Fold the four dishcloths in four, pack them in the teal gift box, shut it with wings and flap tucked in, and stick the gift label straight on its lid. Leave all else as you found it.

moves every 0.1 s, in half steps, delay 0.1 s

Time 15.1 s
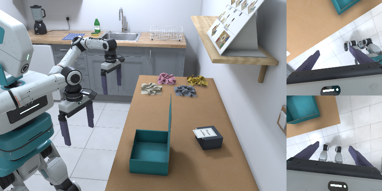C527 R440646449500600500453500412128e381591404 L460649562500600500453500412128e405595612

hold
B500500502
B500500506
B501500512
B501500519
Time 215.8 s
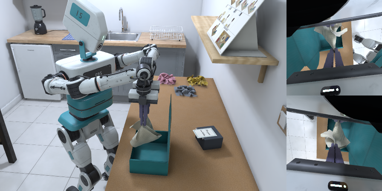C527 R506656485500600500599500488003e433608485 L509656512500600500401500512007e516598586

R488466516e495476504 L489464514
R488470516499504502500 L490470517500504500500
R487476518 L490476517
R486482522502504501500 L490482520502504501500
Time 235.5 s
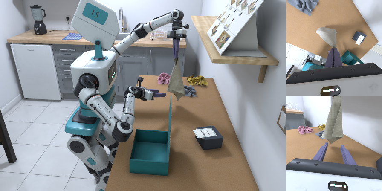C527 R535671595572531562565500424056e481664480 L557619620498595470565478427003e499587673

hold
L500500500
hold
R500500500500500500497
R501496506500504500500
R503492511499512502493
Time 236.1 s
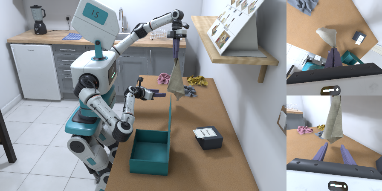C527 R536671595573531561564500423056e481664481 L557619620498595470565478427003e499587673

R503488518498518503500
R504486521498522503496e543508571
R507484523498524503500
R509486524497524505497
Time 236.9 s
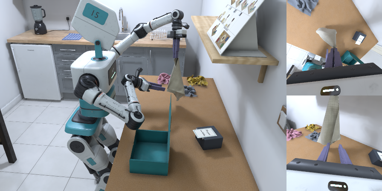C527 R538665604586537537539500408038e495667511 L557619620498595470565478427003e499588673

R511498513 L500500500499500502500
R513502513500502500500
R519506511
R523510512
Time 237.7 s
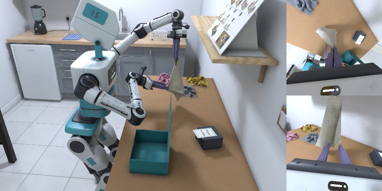C527 R546667610587538532534500406038e497666518 L557619620497595469565478427003e499588673

R520510503
R513508501
R508504502
hold
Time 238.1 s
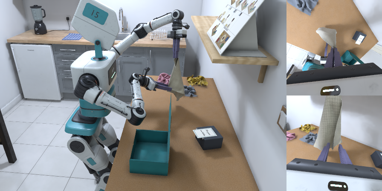C527 R550669611587537532534500406038e497666518 L557619620497595469565478427003e500588673

R500500500
hold
hold
hold
R500500500500500500462
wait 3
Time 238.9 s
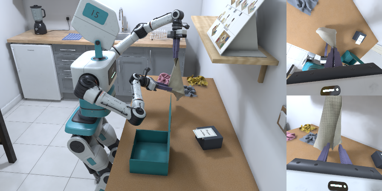C527 R550669611587537532535500406038e497666518 L557619620497595469565478427003e500588673

hold
hold
hold
hold
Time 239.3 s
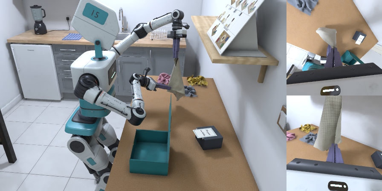C527 R550669611587537532535500406002e497666518 L557619620497595469565478427003e500588673

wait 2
R499498497499498502500 L500500500501504498500
R499498494495496504500 L500500500501510498500
R498496492492494505500 L500500500501516498500
R499496490492492505500 L500502500500518496500
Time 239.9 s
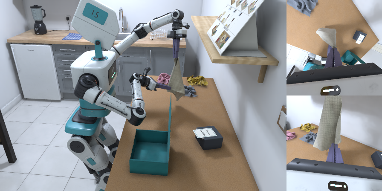C527 R550669610586539533536499407002e497665517 L557619620497595470562478425003e500588672

R498496487491492506500 L497504501500522496500e500498496
R499494486490490508500 L496506502500526496500
R498492485490490508500 L496508502502528497500
R498492485490488508500 L497510505503530495500
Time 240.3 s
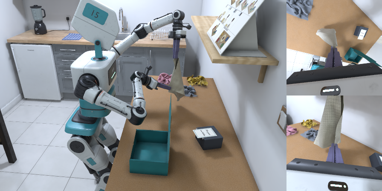C527 R550668608582545535542495409002e498662513 L557620620495596471548477415003e500588671

R497492482488488509500 L497510505501532494500
R498490480487488511500 L494510506501534494500
R498490480487486511500 L496512507503534495500
R498490480487486511500 L497514505503534495500
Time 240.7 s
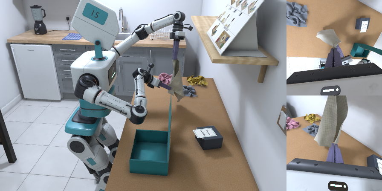C527 R549666604575554538550490414002e499657508 L556622621492596474525477406003e501590671

R498490480487486511500 L498514503501534494500
R498490480487488511500e503466480 L497512505500534496500e501502498
R499490478487488511500 L497512505502534497500
R499490478487488511500 L498512503503534495500
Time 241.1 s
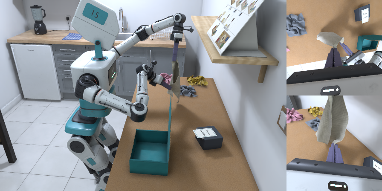C527 R549664599567563539560486421002e500650504 L555625622490597478499477403003e502591671

R499488478488486509500 L500512504501532494500
R499486478488486509500 L501512506501530494500
R499486476487486511500 L500512504501530494500
R501482472485486512500 L501512503502532497500
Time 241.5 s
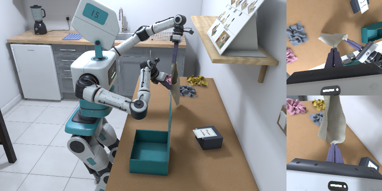C527 R549661595558572539569483429002e500644501 L555628623489598482474479406003e503592670

R502480471485486512500 L501514503502532497500
R502480471484486511500 L501514503501532494500
R502480471484486511500 L501514506501530494500e500502504
R503478472484484511500 L500514504501530494500e500500504
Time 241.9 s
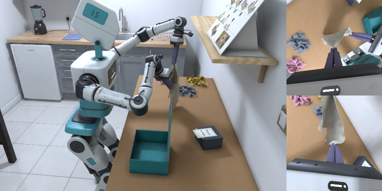C527 R549657588547581536577482439002e501638500 L555631624488598486451482415003e504594670

R503478472484484511500 L501514503501532494500e501502503
R503480472485486512500 L501514503502532497500
R502480473485486512500 L500512504502530497500
R501480475487486511500 L499512502501530494500
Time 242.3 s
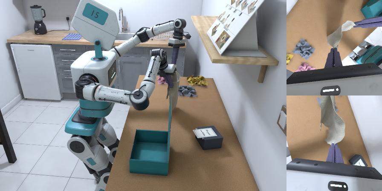C527 R550653582535588531585483451002e502631501 L555634625489599490432485429003e504594671

R502482478485486509500 L499512502501532494500
R504484479485486509500 L501510503501532494500
R504488482488488509500e499462509 L501510503500532496500
R503488483488488509500e498454511 L501510503503532495500
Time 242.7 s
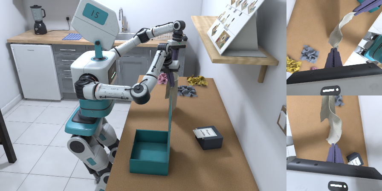C527 R550648577525594524591486462002e502624504 L555636625492599493416489447003e505596672

R504486482488488509500e497454512 L502508501503534495500
R503488483487486511500e495454516 L504508500501536494500
R503488483487486511500e495454520 L504510500501536494500
R502488485487486511500e494458525 L504508500501536494500
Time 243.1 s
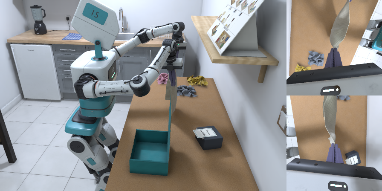C527 R551646573516597517596490472002e502614507 L556638626494600497405494470003e505597673

R505488484488488509500e497462528 L504506500501532494500
R504490486488488509500e493464526 L504506500500528496500
R504492486489488507500e497468528 L504506500502524497500
R505492489490490505500e498476529 L504506500502518497500
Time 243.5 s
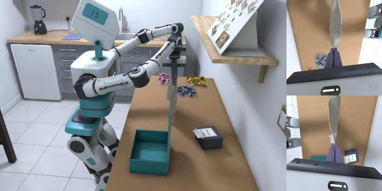C527 R552643570507599509598495483002e501606513 L556640626498600499400498495003e505598674

R504492490491492506500e498482529 L504506498501514498500
R502492492491492506500e497486528 L503504499498510499500
R503496495493494503500e498486522 L503504499498506499500
R502498497496496502500 L502502501501504498500
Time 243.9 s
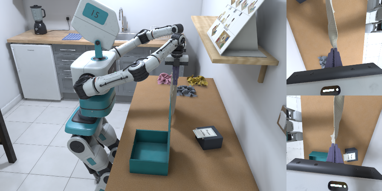C527 R552642568501600502600499490002e500601519 L557641626500600500400500506003e505598674

R499498497
L500500500
hold
hold
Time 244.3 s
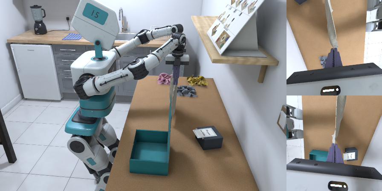C527 R553641567500600500600500492002e500600521 L558641626500600500400500508003e505598674

hold
hold
hold
hold
hold
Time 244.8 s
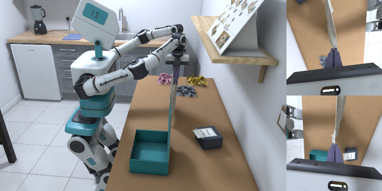C527 R553641567500600500600500492002e500600521 L558641626500600500400500508003e505598674

hold
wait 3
R478500501e494488480 L477500503
R453500504e485476460 L453500504
R436498505e477470453 L436498505e474490543
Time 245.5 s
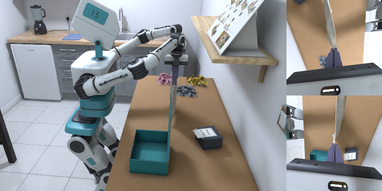C527 R550642567500600500600500492002e499600519 L554642626500600500400500508003e505598676

R429500505e479474454 L429500505e464480544
R422502504e482482456 L423502507e463484545
R417502505e483488459 L418502508e467494543
R413500508 L415500509e468500541
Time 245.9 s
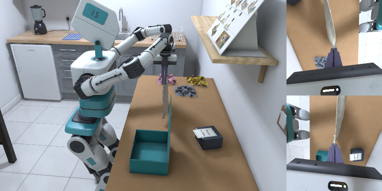C527 R534642568501600500600499492002e494594508 L538642627501600500400501508003e498596685

R411500507 L412500509e469502539
R411500507 L412500509e468502537
R413500508 L413502508e470502533
R416502507 L416502507e471500529
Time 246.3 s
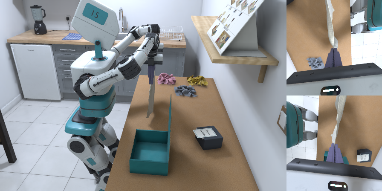C527 R514642570501600500600499492002e490591501 L519642629501600500400501508003e490596694

R420502505 L420502507
R427504504 L428502507
R436504505 L435502507
R446504504 L443504505
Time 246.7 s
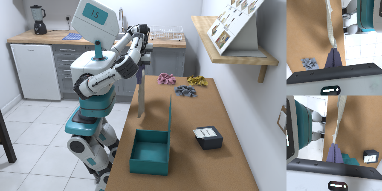C527 R497643571501600500600499492002e487589497 L502643631501600500400501508003e484596700

R455502505 L453504504
R468504502 L468504502
R481506500 L483504501
R493510500 L494510501
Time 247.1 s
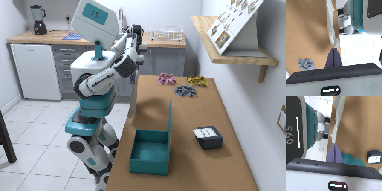C527 R488644571500600500600500492002e486587497 L493644632501600500400501508003e481596703

R502514501e500500500 L503514499
R510522499 L508522498e501504503
R513528498 L513528498e501504503
R515530498 L514530499
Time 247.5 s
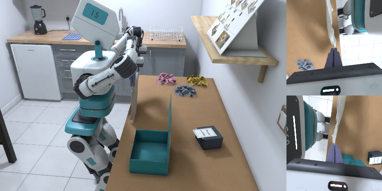C527 R489648571500600500600500492002e486588497 L494648632500600500400500508003e481597703

R519530500 L517530499
R522530499 L522530499
R525528497 L527528498
R533528497 L534528498
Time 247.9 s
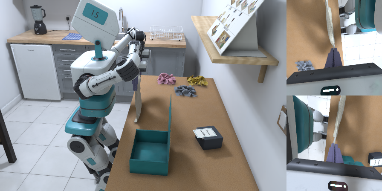C527 R493654571500600500600500492002e489592496 L499654631500600500400500508003e483600704

R539528498 L540528496
R542528497 L542528497
R543530496 L542530497
R545532495e509516501 L544532497
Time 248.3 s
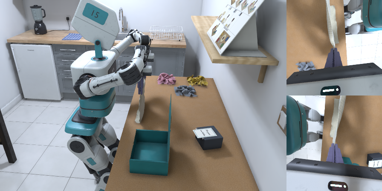C527 R502660570500600500600500492002e491596496 L507661631500600500400500508003e486603702

R547532496e511518505 L548532494
R550534495e515532502 L550534495
R553536495e516534505 L551534496
R554534496 L554534496
